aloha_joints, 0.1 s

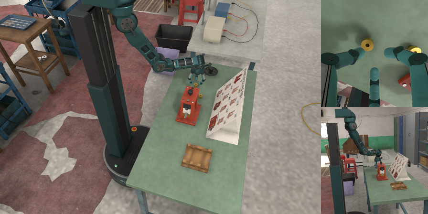R joints -36 22 65 37 -71 109, 418 313 72, -1 -1 -100, 16 -99 1, 41, tips 0 -29 153, 25 14 152, -25 15 152. Torso joints 823. Base. Camera 607 -955 1233, -23 62 -75, 95 32 -2
[-0.624, 0.386, 1.131, 0.645, -1.242, 1.900, 0.28, 0.000, -0.029, 0.153, 0.025, 0.014, 0.152, -0.025, 0.015, 0.152, 0.823, 0.000, 0.000, 0.000]

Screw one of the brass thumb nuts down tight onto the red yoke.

[-0.635, 0.435, 0.979, 0.687, -1.198, 1.775, 0.28, 0.000, -0.028, 0.153, 0.025, 0.015, 0.153, -0.025, 0.015, 0.152, 0.823, 0.000, 0.000, 0.000]
